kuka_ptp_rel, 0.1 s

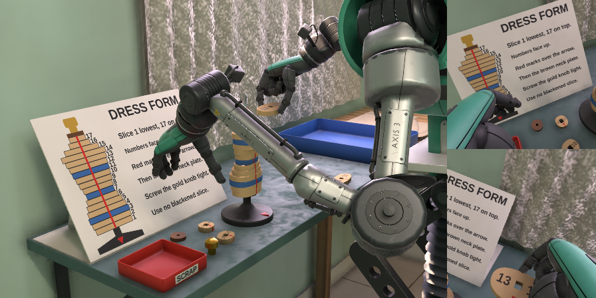R joints 68 52 -72 133 36 -72 87, 442 -44 231, 10 34 -93, 99 -1 10, 28, tips 15 16 124, 14 73 125, 7 45 63, -10 42 56, -22 41 51. L joints -15 28 32 132 59 -82 11, 372 312 173, 1 -39 -92, -100 -1 0, 96, tips 15 12 123, 21 -106 124, 4 -106 125, -13 -107 122, -28 -104 102. Torso joints 280. Camera -295 1054 496, 60 -75 -27, -78 -62 -2

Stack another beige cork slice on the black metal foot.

R: PTP_REL {A1 2.15, A2 -3.30, A3 1.21, A4 -1.13, A5 3.51, A6 -2.86, A7 0.43}
R: GRIP(12.8)
